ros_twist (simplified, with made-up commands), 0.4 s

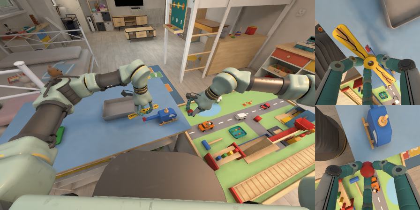R 474 -171 143, 12 32 -94, 90 -43 -3, 24, tips 0 -20 146, 18 10 146, -17 10 146. L 464 86 146, 1 0 -100, 93 36 0, 24, tips 0 29 146, 14 -9 146, -13 -8 146. Base. Camera 106 2 595, 67 2 -74, 3 -100 0

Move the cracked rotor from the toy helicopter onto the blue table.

right_twist: {linear: {x: 0.000, y: 0.000, z: 0.000}, angular: {x: 0.00, y: 0.00, z: 0.00}}
right_gripper: {position: 0.009}
right_thumb: {thumb_x: 0.000, thumb_y: 0.000, thumb_z: 0.000}
right_index: {index_x: 0.000, index_y: 0.000, index_z: 0.000}
right_middle: {middle_x: -0.002, middle_y: -0.004, middle_z: 0.000}
left_twist: {linear: {x: -0.084, y: 0.202, z: -0.098}, angular: {x: -0.01, y: -0.01, z: -0.03}}
left_gripper: {position: 0.010}
left_thumb: {thumb_x: 0.000, thumb_y: 0.000, thumb_z: 0.000}
left_index: {index_x: 0.003, index_y: 0.001, index_z: 0.000}
left_middle: {middle_x: 0.000, middle_y: 0.000, middle_z: 0.000}
cmd_vel: {linear: {x: 0.000, y: 0.000}, angular: {z: 0.000}}
